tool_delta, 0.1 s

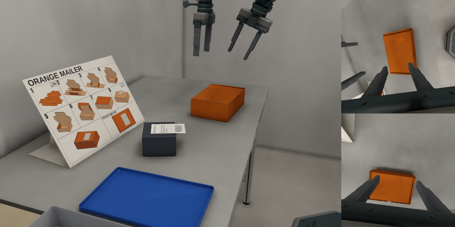R 136 256 1396, -5 100 2, 47 0 88, 110. L 277 244 1287, -35 92 17, 82 39 -43, 62. Base. Camera 1292, 0 37 93, 100 1 0

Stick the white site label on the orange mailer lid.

R484518543500497500464 L437510519515493495495 B500500500
